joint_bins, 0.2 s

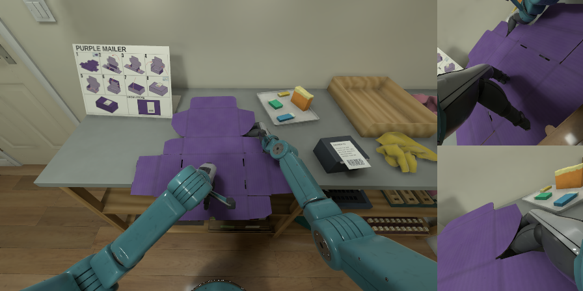R joints 38 4 -14 56 49 -21 31, 693 -99 824, 40 80 -44, 89 -45 0, 0, tips 13 45 123, 21 51 125, 4 50 124. L joints 23 7 -47 116 -7 -93 40, 424 29 828, -1 0 -100, -99 12 1, 96, tips 15 12 123, 21 -106 124, 4 -107 125. Torso joints 294. Base. Head 0 49. Camera 152 0 1346, 66 0 -75, 0 -100 0

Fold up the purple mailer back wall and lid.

134 145 111 131 193 117 91 0 129 129 128 128 128 128 128 128 128 138 133 122 115 142 131 138 255 128 128 128 128 128 128 128 128 128 128 128 128 128 128 128
